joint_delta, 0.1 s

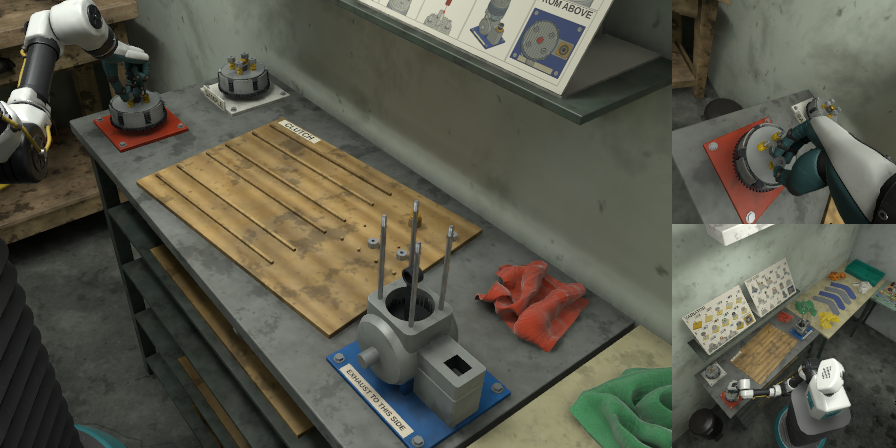R joints 20 -1 92 -17 -79 27, 536 -274 97, 0 1 -100, 88 -48 0, 9, tips 13 35 124, 24 58 125, 6 58 124, -10 40 59, -21 40 54. Torso joints 449. Base. Camera -788 -652 759, 79 -3 -61, -5 -100 0

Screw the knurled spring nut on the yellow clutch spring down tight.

R550448395313438771491t504516494i498492498m499495497r500501499l500500499 B500500500
